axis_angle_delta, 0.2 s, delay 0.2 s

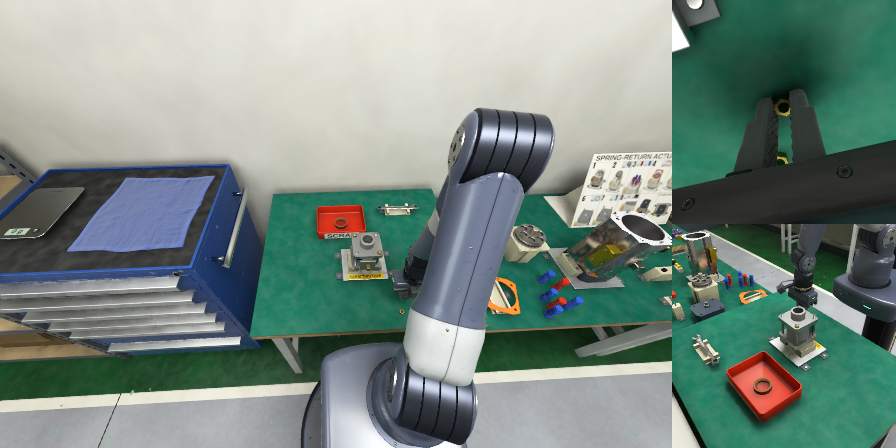R 336 -86 14, 0 0 -100, 0 -100 0, 13. Base. Head -3 50. Camera 18 149 753, 64 -3 -77, -5 -100 0

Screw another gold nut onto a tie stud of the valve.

position: 0.0 0.0 1.5; rotation: -0.03 -0.01 1.00 3.6; gripper: 1.0
base: 0.0 0.0 0.0
head: 0.1 -0.1
